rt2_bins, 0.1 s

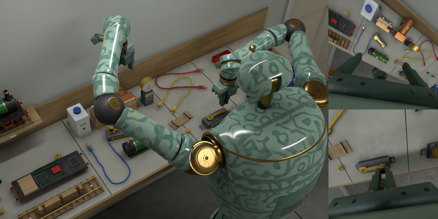R 362 -107 91, -1 0 -100, 4 -100 0, 12. L 505 284 317, 0 0 -100, 35 -94 0, 110. Base. Camera -502 758 1380, 55 -37 -75, -53 -85 2

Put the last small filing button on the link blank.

0 127 128 127 132 129 128 255 128 128 128 128 128 128 0 128 128 128
